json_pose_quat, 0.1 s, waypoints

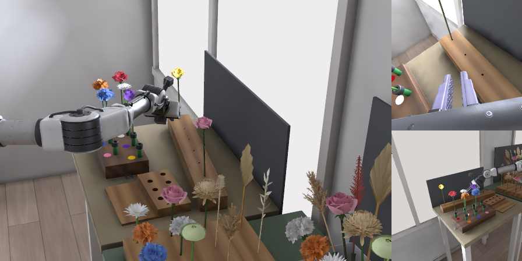R 828 361 141, 27 72 -64, 94 -33 2, 15. Camera 678 -1294 927, 13 88 -45, 99 -14 1
{"arm": {"position": [0.828, 0.361, 0.141], "rotation": [0.236, -0.736, -0.529, -0.351], "gripper": 0.015}}

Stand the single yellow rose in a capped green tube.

{"arm": {"position": [0.861, 0.457, 0.151], "rotation": [0.226, -0.755, -0.505, -0.351]}}
